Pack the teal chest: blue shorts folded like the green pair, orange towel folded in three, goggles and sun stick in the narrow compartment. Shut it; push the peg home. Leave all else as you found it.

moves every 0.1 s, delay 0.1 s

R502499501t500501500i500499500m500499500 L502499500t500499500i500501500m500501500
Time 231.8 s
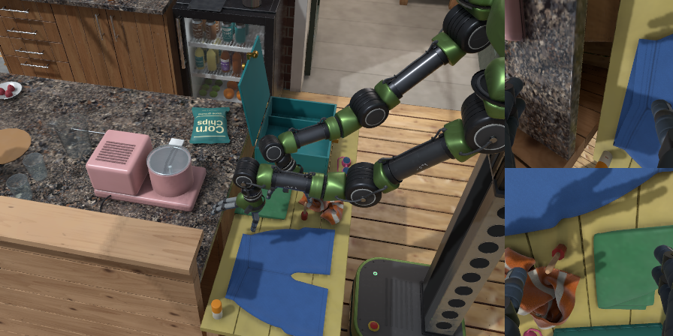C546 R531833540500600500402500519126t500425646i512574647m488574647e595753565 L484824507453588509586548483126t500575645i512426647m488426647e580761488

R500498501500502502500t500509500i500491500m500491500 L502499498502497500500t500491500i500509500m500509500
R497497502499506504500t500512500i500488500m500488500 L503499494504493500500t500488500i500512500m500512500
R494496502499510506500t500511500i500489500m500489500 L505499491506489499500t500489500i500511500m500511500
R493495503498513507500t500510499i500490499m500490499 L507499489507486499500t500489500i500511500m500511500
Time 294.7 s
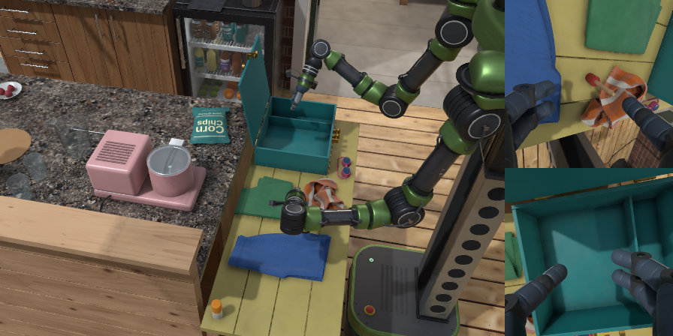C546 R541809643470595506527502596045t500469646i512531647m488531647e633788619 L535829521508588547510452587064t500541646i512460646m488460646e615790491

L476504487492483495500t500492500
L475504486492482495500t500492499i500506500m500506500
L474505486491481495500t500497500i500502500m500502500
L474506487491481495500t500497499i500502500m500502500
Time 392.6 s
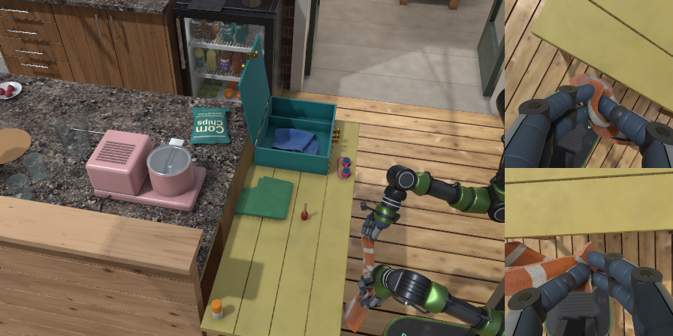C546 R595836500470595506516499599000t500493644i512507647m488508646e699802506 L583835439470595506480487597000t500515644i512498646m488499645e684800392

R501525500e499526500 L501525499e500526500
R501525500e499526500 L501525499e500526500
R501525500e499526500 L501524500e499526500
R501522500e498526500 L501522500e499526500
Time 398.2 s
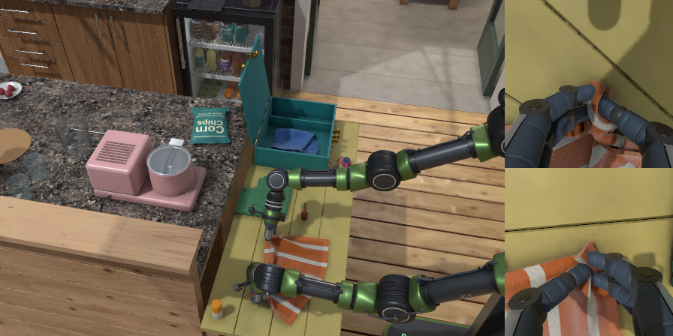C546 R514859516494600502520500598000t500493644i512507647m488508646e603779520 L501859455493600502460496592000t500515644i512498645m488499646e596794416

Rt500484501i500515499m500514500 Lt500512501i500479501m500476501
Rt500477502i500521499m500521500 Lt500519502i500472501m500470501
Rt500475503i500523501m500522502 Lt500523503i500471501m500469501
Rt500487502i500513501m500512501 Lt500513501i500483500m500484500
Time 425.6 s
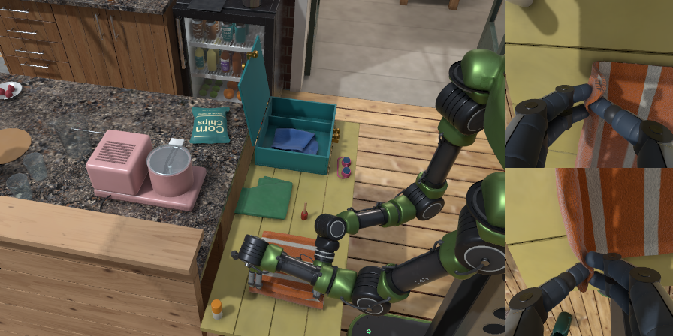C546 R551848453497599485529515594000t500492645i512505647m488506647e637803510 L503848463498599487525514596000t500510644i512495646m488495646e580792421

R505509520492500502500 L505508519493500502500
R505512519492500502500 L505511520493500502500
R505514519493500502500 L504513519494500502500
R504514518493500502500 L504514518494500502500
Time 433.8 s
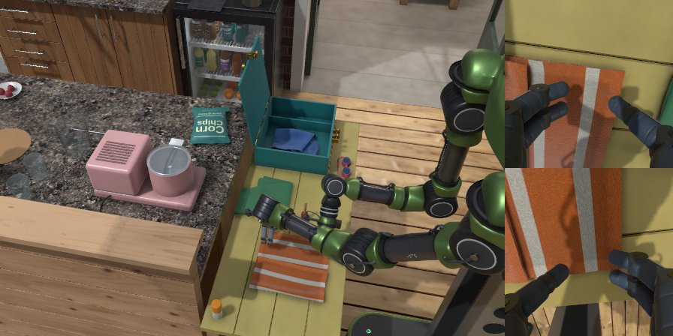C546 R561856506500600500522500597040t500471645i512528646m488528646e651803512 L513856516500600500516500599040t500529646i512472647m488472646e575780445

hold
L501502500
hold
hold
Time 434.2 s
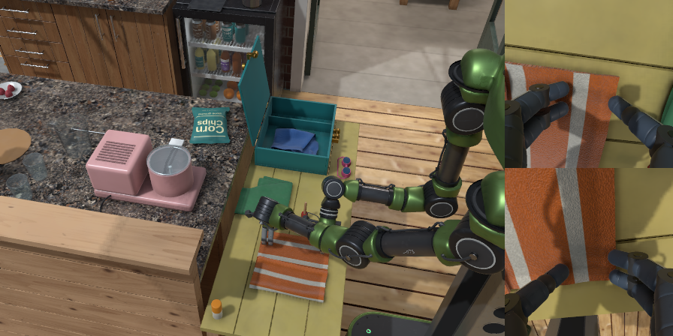C546 R562860508500600500522500597040t500471645i512528646m488528646e651803512 L513861518500600500516500599040t500529646i512472647m488472646e573777447

hold
R500501499 L501500499
R500502499 L501502499
R501503499 L501503499
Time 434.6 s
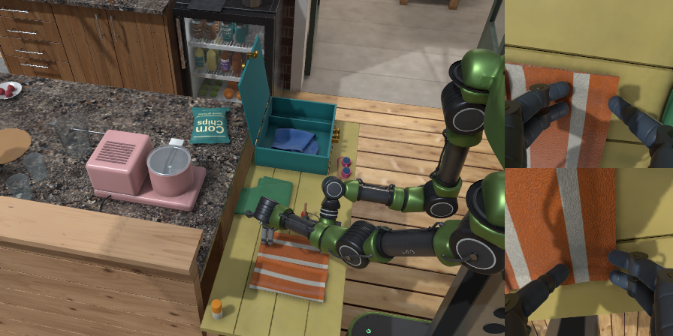C546 R562861508500600500522500597040t500471645i512528646m488528646e651803512 L514861518500600500516500599040t500529646i512472647m488472646e573777447

R501503499 L501504499
R501503499 L501504499
R501503500 L501504499
L501504499
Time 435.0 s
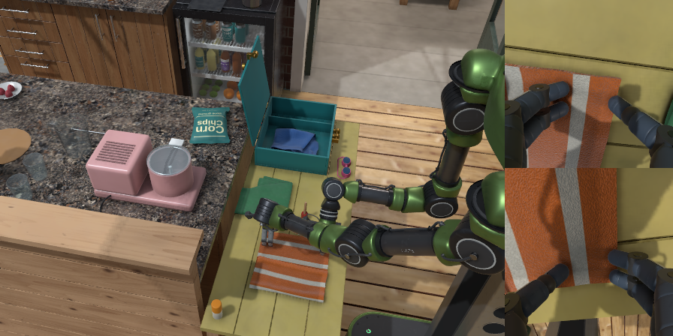C546 R562862508500600500522500597040t500471645i512528646m488528646e651803512 L513862518500600500516500599040t500529645i512472647m488472646e572776448

R500502500 L501504498
R500502499
Lt500501500m500500501
hold
R501502500 L501503498
Ri500501500
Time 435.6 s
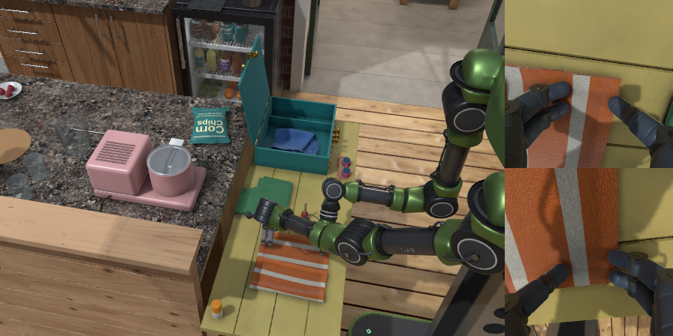C546 R562862508500600500522500597040t500471645i512528646m488528646e651803512 L513862518500600500516500599040t500529645i512472646m488472646e572775448

L501502499
hold
Rt500501500i500501501m500500501
hold
L502503498
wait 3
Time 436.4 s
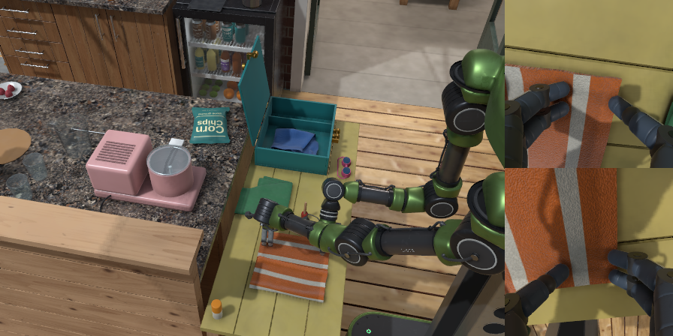C546 R562862508500600500522499597040t500471645i512528647m488528647e651803512 L513862518500600500516500599040t500529645i512472646m488472647e572775448

Rt500505500i500495500m500494500 Lt500496500i500505500m500505500
Lt500495500
Rt500505500i500495500
Rt500505500i500495500m500494500 Lt500495500i500505500m500505500
Rt500505500i500495500m500495500 Lt500495500m500505500
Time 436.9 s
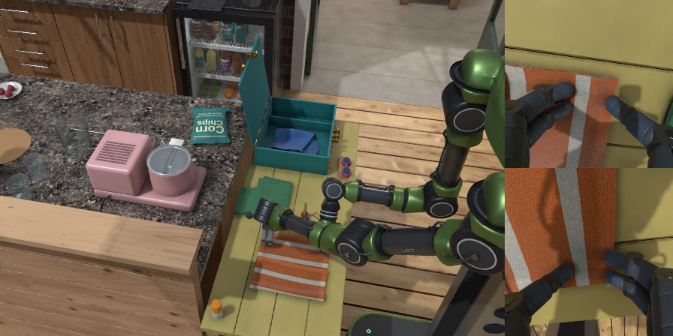C546 R562862508500600501522499597031t500475645i512524647m488523647e651803512 L513862518500600500516500599032t500525645i512476646m488475646e572775448

Rt500505500i500495500m500495500 Li500504500
Rt500505500i500495500m500495500 L502503499t500495500i500504500m500504500
Rt500505500i500495500m500495500 Lt500496500i500504500m500504500
Rt500505500i500495500m500495500 Lt500496500i500504500m500504500
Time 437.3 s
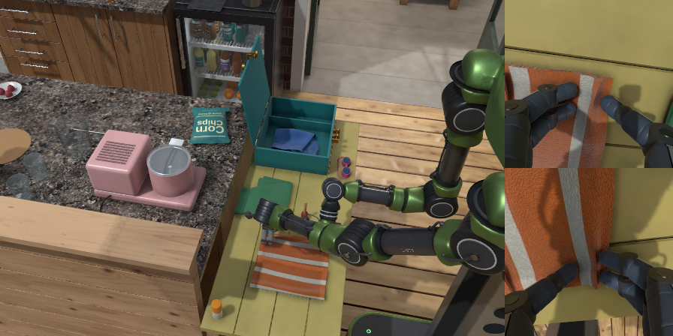C546 R562862508500600500522500597021t500480645i512518647m488518647e651803512 L513862518500600500516500599023t500520645i512480646m488480646e572775448

Rt500505500i500495500m500495500 Lt500496500i500504500m500504500
Rt500505500i500495500m500495500 Lt500496500i500504500m500504500
Rt500505500i500495500m500495500 Lt500496500i500504500
Rt500505500i500495500m500495500 Lt500496500i500504500m500504500
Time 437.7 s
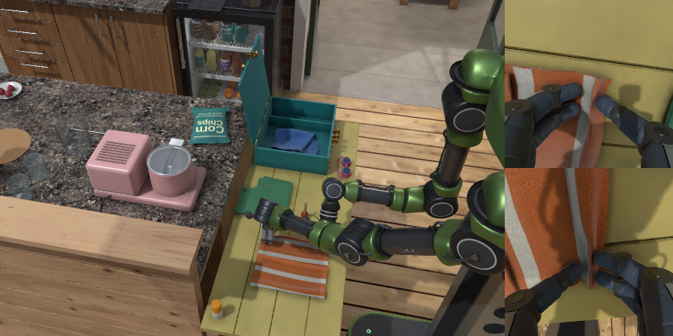C546 R562862508500600500522500597010t500485646i512513647m488513647e651803512 L513862518500600500516500599015t500516645i512484646m488484646e572775448

Rt500505500i500495500m500495500 L502504498t500496500i500504500
Rt500505500i500495500m500495500 Lt500495500i500504500m500503500
Rt500506500i500495500m500495500 L501503498i500504500m500504500
Rt500501500i500494500m500494500 Lt500495500i500504500
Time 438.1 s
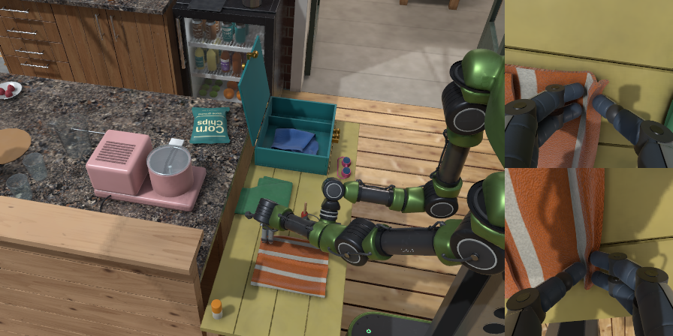C546 R562862508500600500523500597003t500489646i512510647m488509647e651803512 L513862518500600501516499599008t500512645i512486646m488486646e572775448

Ri500493499m500493499 Lt500495500i500505500
Ri500493499m500492499 Lt500495500m500504500
R501503499t500504498i500497498m500497498 Lt500499500i500505500
Rt500515494i500490495m500490495 Li500506500m500505500
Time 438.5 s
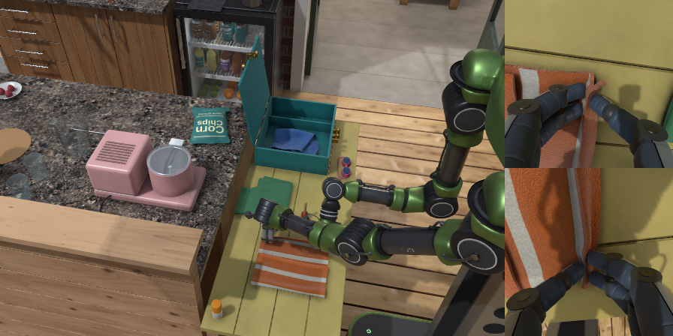C546 R562862508500600500523500597001t500488647i512507648m488506648e651803512 L513862518500600501516499599004t500509646i512489647m488487647e572775448

R501502498t500525487i500482490m500482490 L502503498i500504500m500506500
Rt500531482i500477488m500477487 L502503498t500500499i500501499
Lm500504499
R501502500t500528483 L502503499t500488495i500510496m500509496
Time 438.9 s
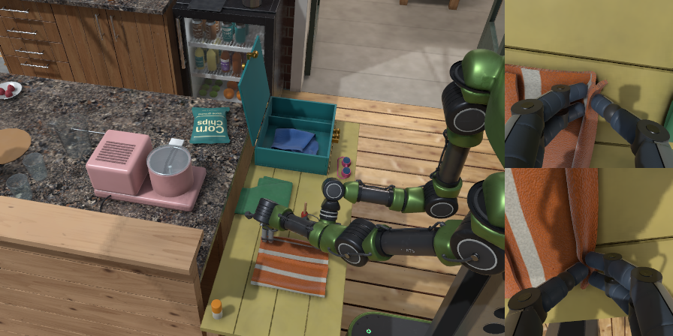C546 R562862508500600500522500597000t500491645i512505646m488505647e651803512 L513862518500600500516500599003t500511646i512490647m488490647e572775448

Lt500478489i500518492m500516492
Lt500471482i500524488m500522488
Lt500472483m500521489
R501503500
L501503498t500474484
R501502500
hold
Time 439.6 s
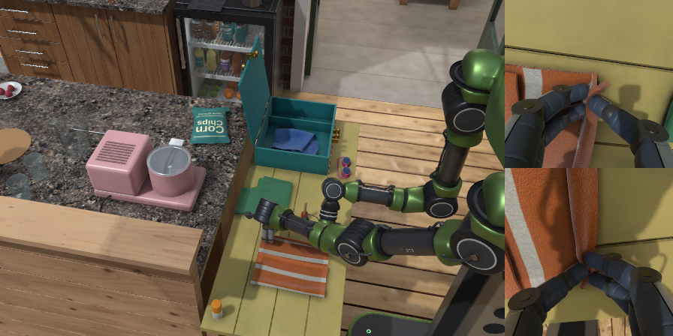C546 R562862508500600500522500597000t500491645i512505646m488505647e651803512 L513862518500600500516500599000t500508644i512492646m488491646e572775448

hold
hold
R501503499
hold
hold
R501502500
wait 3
R501503500
hold
hold
R501498497 L501498497
R500493495501500500500 L501493494
R500488492 L501488492
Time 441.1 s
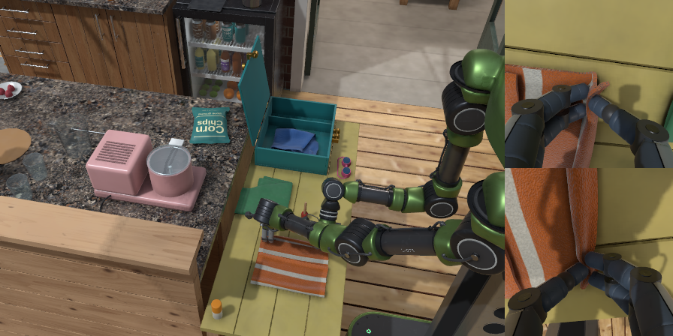C546 R562862508500600500523500597000t500491645i512505646m488505647e651803512 L513862518500600500516500599000t500508644i512492646m488491646e572775448

R499485490501501500500 L500485490501500500500
R499484488502501500500 L500483489502500500500i500521489
R499484487503500500500 L499484487503500499500
R498484485504500499500 L499484486503500499500
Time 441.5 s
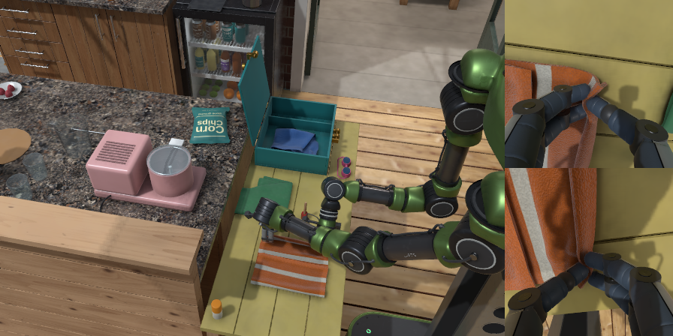C546 R561858505500600502523498597000t500491645i512504646m488505647e651803512 L513858515500600501516499599000t500506644i512493646m488492646e575780444

R497483484504500499500 L498485485504500499500
R497483482504500499500 L497485484505500499500
R497484481504500499500 L497486482505500499500
R497486479505500499500 L497488481505500499500
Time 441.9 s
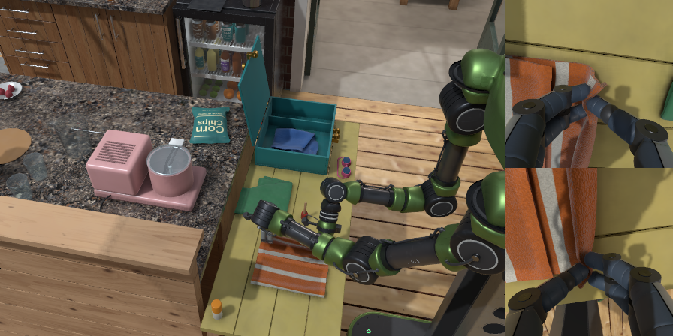C546 R560852500501600506523493597000t500491645i512504646m488505647e650803513 L512853511501600506516494599000t500506644i512493646m488492646e577784439

R497489479505500499500 L498490480505500499500
R496493478506500499500 L497494480505500499500
R496498479506500499500 L497498480506500499500
R497503478506500499500 L496502480507500498500
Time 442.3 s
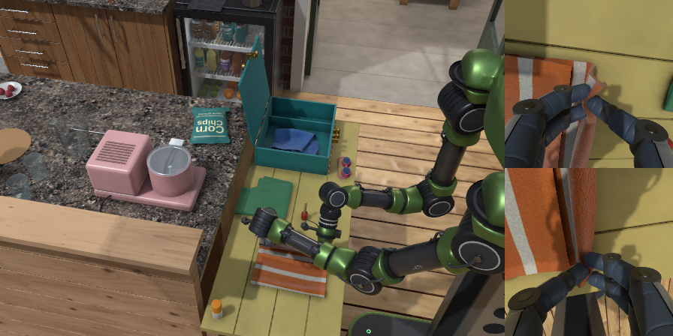C546 R559848493502599513523487596000t500491645i512504646m488505647e646804513 L511849504502599512516488598000t500506644i512493646m488493646e579788433

R497506478507500499500 L496505480508500498500
R497509478507500498500 L497508480507500498500
R497510479507500498500 L497509481507500498500
R496510481507500499500 L498509482507500499500
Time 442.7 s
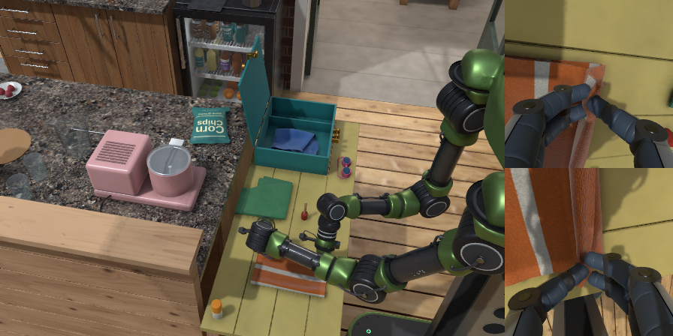C546 R557850486504598521523478595000t500491645i512504646m488505647e642804512 L510851498504598521516479596000t500506644i512493646m488493646e580790428

R497510482507500499500 L497509483508500499500
R497510483507500499500 L498509484507500499500
R498511484507500499500 L497509485507500499500
R498511485506500499500 L498510486506500499500
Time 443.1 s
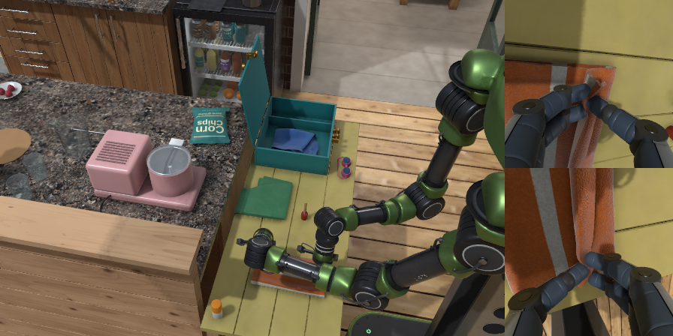C546 R556853479506595530522470593000t500491645i512504646m488505647e637803510 L509854492506595529515470594000t500506644i512493646m488493645e580791424

R499510487506500499500 L498509488506500499500
R500506492 L500506492
hold
R501500499
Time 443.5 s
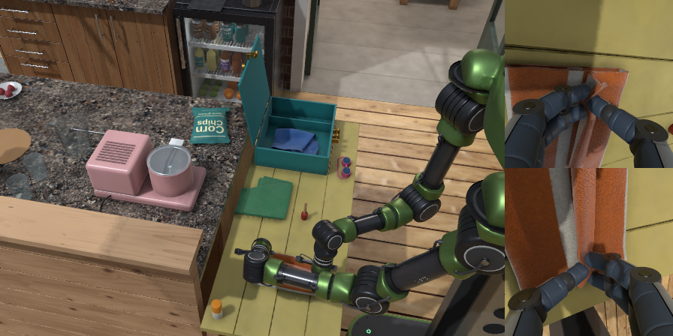C546 R555857475507593537522463590000t500491645i512504646m488505647e633803508 L508857488507593536515463592000t500506644i512493646m488493645e580791421

hold
hold
hold
R500500497 L500499497
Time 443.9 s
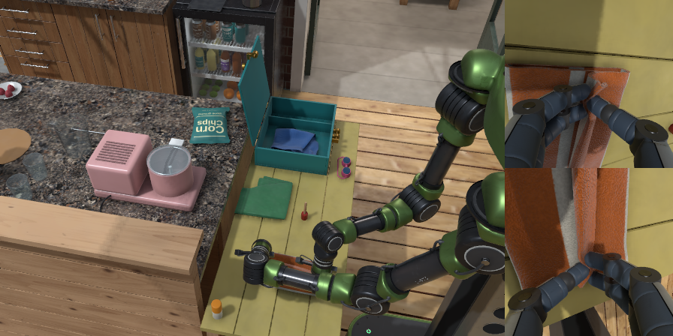C546 R555857475507593537522463590000t500491645i512504646m488505647e633803507 L508857488507593536515463592000t500506644i512493646m488493645e580791421

R499500495499500500500 L499499494
R499500493498500500500 L499500492501500500500
R499500492 L499500491
R500500492498500500500 L500500491
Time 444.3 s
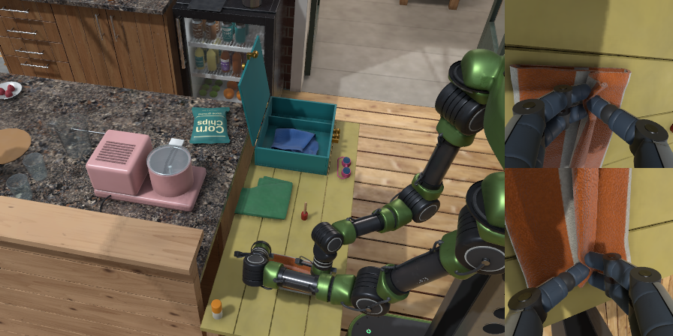C546 R555857473507593535522464591000t500491645i512504646m488505647e633803507 L507857486507593537515463592000t500506644i512493646m488493645e580791420

R500499492 L500499492
R500499494 L500499495
hold
hold
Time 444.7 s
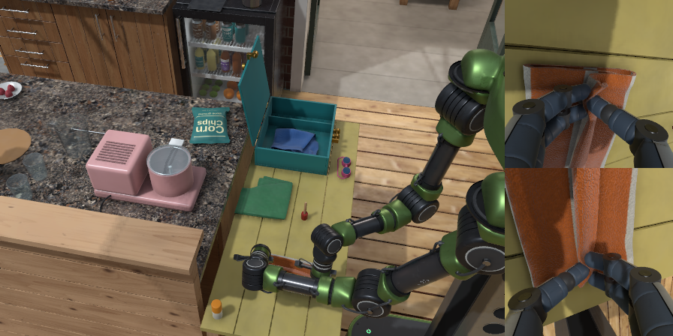C546 R554857471507594534522465591000t500491645i512504646m488505647e632803506 L507857483507593537515462591000t500506644i512493646m488493645e580792419

Lt500476485
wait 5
L501499501
hold
hold
hold
Rt500527484i500480489m500478488 Lt500476486i500520490
Rt500516491i500490494m500488493 Lt500487492i500511494m500509495
Rt500495498i500510499m500509499 Lt500508500i500492500m500491500
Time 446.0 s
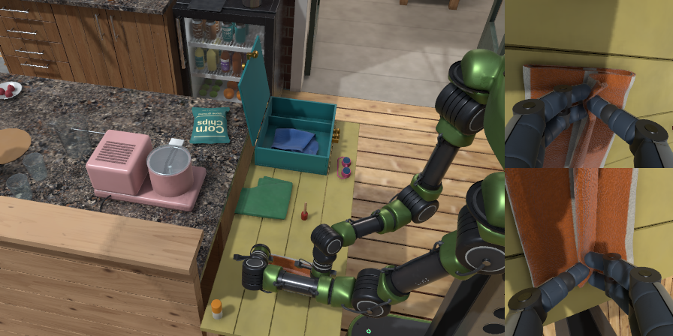C546 R554857470507594534522465591000t500491645i512504646m488505647e631802506 L507857483507593537515462591000t500506644i512493646m488493645e580792419

Rt500480501i500521501m500521500 Lt500523502i500478501m500479501
Rt500476501i500525501m500524500 Lt500526502i500476501m500477501
Ri500520501m500520501 Lm500482501
Rt500492500i500510500m500510500 Lt500508500i500492500m500492500
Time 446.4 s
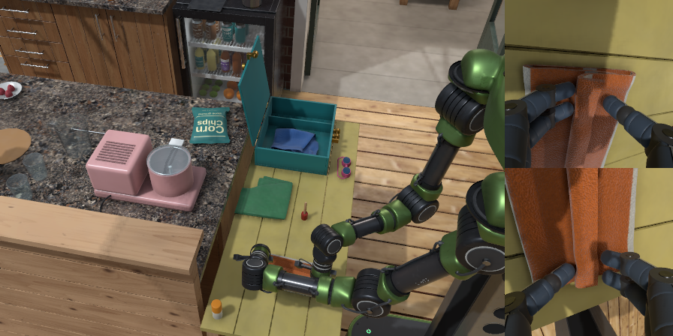C546 R554857470507594534522465591034t500473645i512524647m488524646e631802506 L507857483507593537515462591036t500527645i512474647m488474646e580792419

Ri500503500 Lm500498500
Rm500501500
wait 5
R501499500499500500500
R501498499497500501500 L501498498498500500500
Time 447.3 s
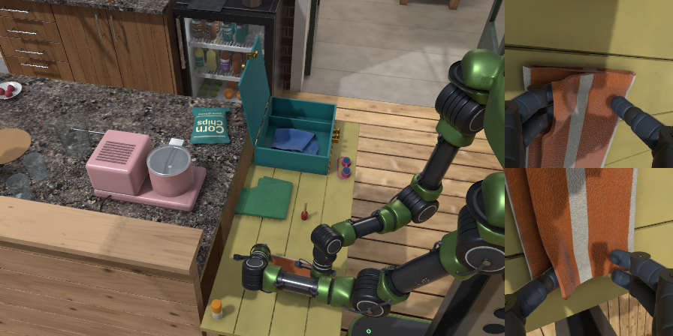C546 R554857470507594534522465591045t500469645i512530647m488530646e631802506 L507857483507593537515462591045t500532645i512470647m488469646e580792419

R501497498496500501500 L501497497497499500500
R500495497494500502500 L501495495495499501500
R500494495493500502500 L501494494494500501500
R500494495493500502500 L500493494494500501500
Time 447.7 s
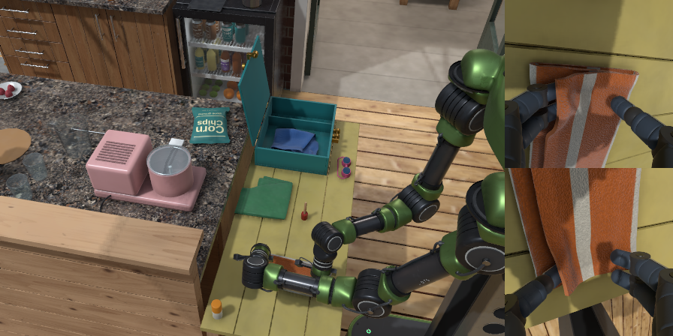C546 R554856469506596529522470593045t500469645i512530647m488530646e632803507 L507857482507594533514466593045t500532645i512470647m488469646e581792419

R500494494493500502500 L499493493494500501500
R500493494493500502500 L499493492494500501500
R499492493493500502500 L499492491494500501500
R499492493493500501500 L499492491494500501500
